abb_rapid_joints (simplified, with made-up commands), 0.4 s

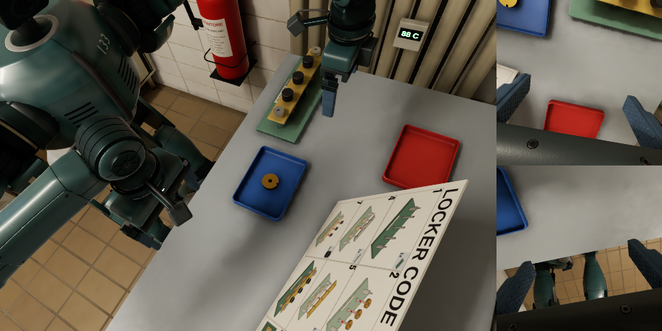R joints 111 41 -90 111 -70 97 -109, 391 -143 169, 0 0 -100, 0 -100 0, 110. L joints 115 30 -103 68 110 -98 37, 553 206 191, 0 0 -100, 0 100 0, 110. Torso joints 266. Base. Camera 662 -222 655, -35 38 -86, 87 48 -14
T_ROB_R: MoveAbsJ [111.3,41.3,-89.6,111.4,-69.7,97.4,-108.5], v10, fine, tool0;
T_ROB_R: g_MoveTo 110.0;
T_ROB_L: MoveAbsJ [114.6,30.2,-103.1,68.0,109.7,-97.6,36.7], v10, fine, tool0;
T_ROB_L: g_MoveTo 110.0;
Set_torso [266.2];
Set_base [0.0,0.0,0.0];

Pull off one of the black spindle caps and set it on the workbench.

T_ROB_R: MoveAbsJ [111.1,40.7,-90.2,110.1,-70.2,97.1,-105.4], v20, fine, tool0;
T_ROB_R: g_MoveTo 70.0;
T_ROB_L: MoveAbsJ [115.0,35.0,-102.9,76.3,109.4,-96.7,40.2], v100, fine, tool0;
T_ROB_L: g_MoveTo 70.0;
